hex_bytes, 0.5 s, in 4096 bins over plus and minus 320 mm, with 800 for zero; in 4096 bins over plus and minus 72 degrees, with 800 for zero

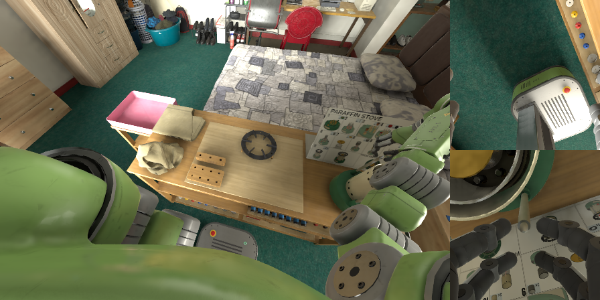R 656 539 320, 1 100 0, -83 0 55, 22, tips 18 -20 146, 18 19 146, -18 17 147, -18 -16 147. L -496 734 117, 0 100 0, 70 0 71, 126, tips 18 74 147, 18 -74 147, -18 -74 147, -18 74 147. Base. Camera 784, 0 85 53, 100 0 0

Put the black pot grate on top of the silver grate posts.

8ADA2374D8008036ECBC28007FB80380080D8028008117FE8007EF7FE8007FF800800800800000800800800800800800800800800800800800800800800
